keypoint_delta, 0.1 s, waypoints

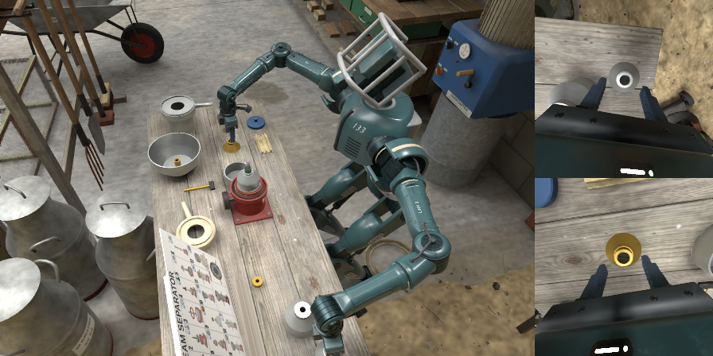R -155 1061 1231, 0 100 0, 36 0 -93, 60. L 187 1037 349, 21 98 3, 10 1 -100, 59. Base. Camera 1854, 1 74 68, 100 -1 0

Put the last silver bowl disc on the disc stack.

R501501500499499499500499500 L503512496496500499500501499 B499500500
